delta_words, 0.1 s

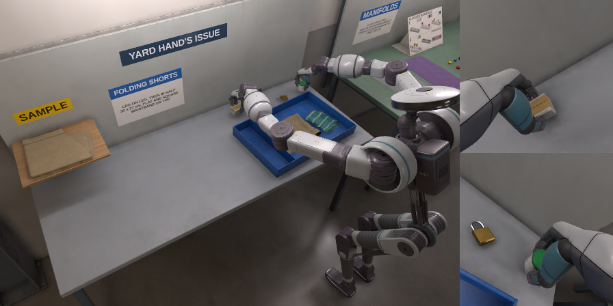R 534 1457 2013, 0 100 0, -61 0 79, 45, tips 22 22 153, 30 86 154, 6 89 154. L 86 1457 1766, 0 100 1, 56 1 -83, 46, tips 21 -23 153, 30 -89 154, 6 -89 155. Base. Camera 2328, 2 73 68, 100 -2 0

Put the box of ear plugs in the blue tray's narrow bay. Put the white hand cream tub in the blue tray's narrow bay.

R up 14 close 15t500508499i500496499m500497499 L up 14 close 15t501493499i500504499m500503499 B500500500
